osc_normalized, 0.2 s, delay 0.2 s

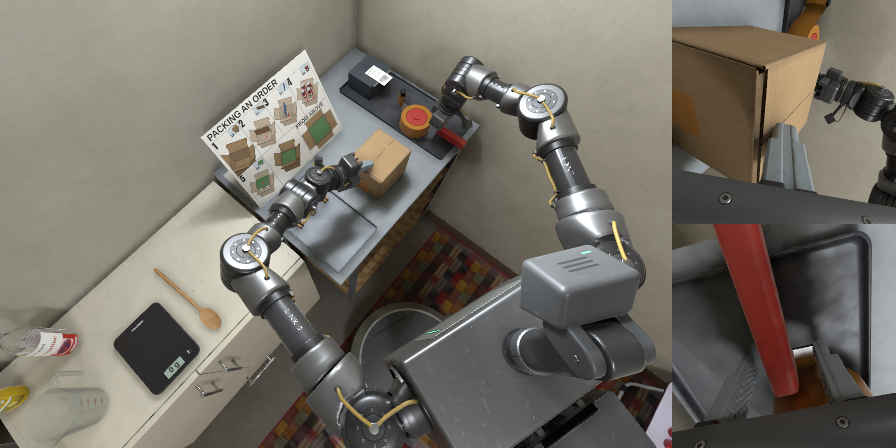R 665 -416 27, 8 3 -100, -32 95 0, 54. L 612 -91 139, 11 -90 -42, 5 -42 91, 0. Base. Camera 186 244 1036, 32 -16 -93, -50 -87 -2

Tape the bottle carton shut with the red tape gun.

[0.002, 0.001, 0.001, 0.000, 0.000, 0.000, 0.74, 0.000, 0.000, 0.000, 0.000, 0.000, 0.000, 1.00, 0.000, 0.000, 0.000]
